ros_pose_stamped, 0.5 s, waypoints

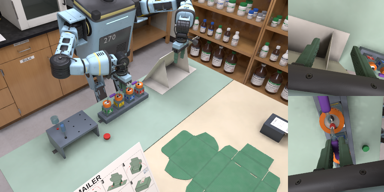R 382 -195 144, 0 1 -100, -100 0 0, 12. L 503 159 262, 0 0 -100, 12 -99 0, 62. Base. Camera 1244 -887 1044, -53 54 -65, 70 71 2
right_pose: {position: {x: 0.3824, y: -0.1948, z: 0.1436}, orientation: {x: -0.708, y: 0.707, z: 0.003, w: 0.001}}
right_gripper: {position: 0.0120}
left_pose: {position: {x: 0.5026, y: 0.1595, z: 0.2615}, orientation: {x: 0.998, y: 0.061, z: 0.002, w: 0.001}}
left_gripper: {position: 0.0624}
base: {forward: 0.0000, left: 0.0000, turn_left: 0.000}

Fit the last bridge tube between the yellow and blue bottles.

right_pose: {position: {x: 0.3820, y: -0.1949, z: 0.1437}, orientation: {x: -0.708, y: 0.707, z: 0.008, w: 0.006}}
right_gripper: {position: 0.0280}
base: {forward: 0.0002, left: 0.0002, turn_left: 0.000}
